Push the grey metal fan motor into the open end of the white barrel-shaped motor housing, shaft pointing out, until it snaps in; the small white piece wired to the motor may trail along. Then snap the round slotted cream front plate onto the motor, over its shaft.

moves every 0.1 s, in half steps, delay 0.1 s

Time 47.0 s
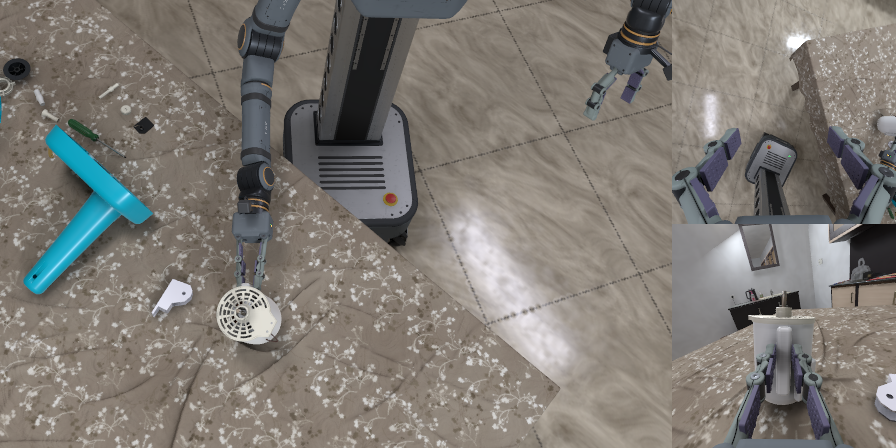C564 R499856386500505400403525501020e499838523 L665780453500592461419477446106e702753543

R460490468514494469500
R458494467516496469500
R460500465516496469500
R462504464518498471500
R463508463518498471500
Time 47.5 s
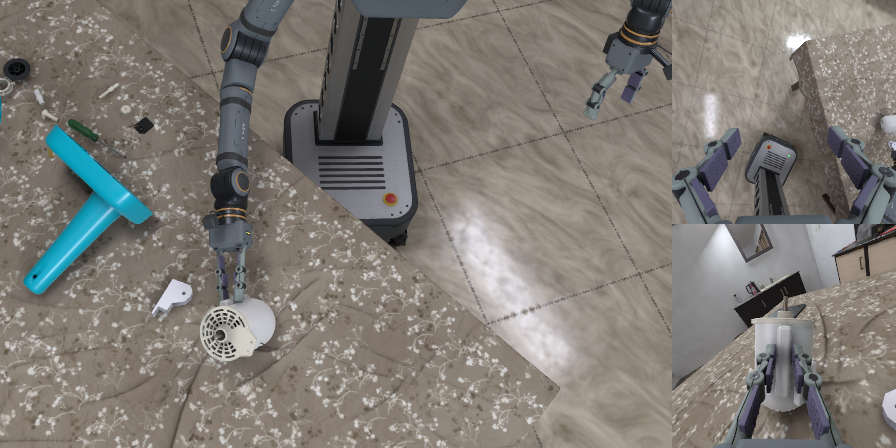C564 R490855378507516402412548501020e490833516 L665780453500592461419477446106e702754543

R466512460519498472497
R469512461522498473500
R472514461522498473500
R473512463523500474500
R473512463524502476500
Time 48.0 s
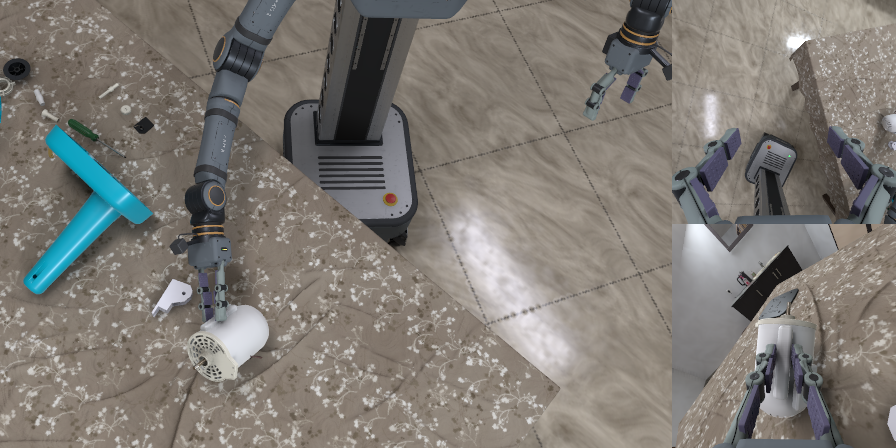C564 R482857369514530405425566510021e488828504 L664780453500592461419477446106e702754543

R476512463525506477500
R477514465524508479500
R480516468524510481500
R483514472523508484500
R485510478522504485500
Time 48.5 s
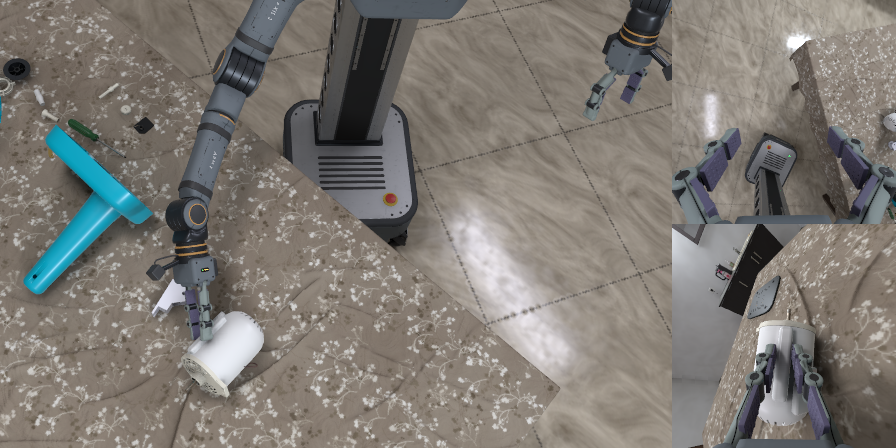C564 R477861361516545412440575527021e489820490 L665780453500592461419477446106e702754543

R488508484519502488500
R494502492512500493500
hold
R500502497
hold
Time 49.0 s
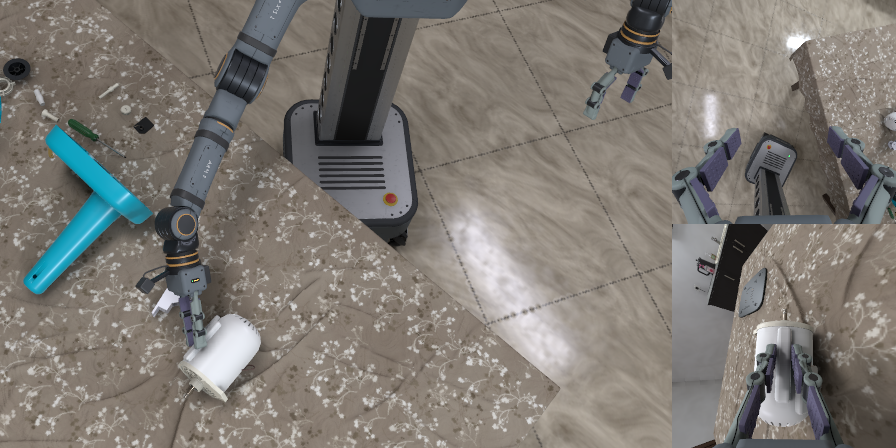C564 R475862358519553418445576536020e490811479 L665780453500592461419477446106e702754543

hold
hold
R500502500500502500525
hold
hold
hold
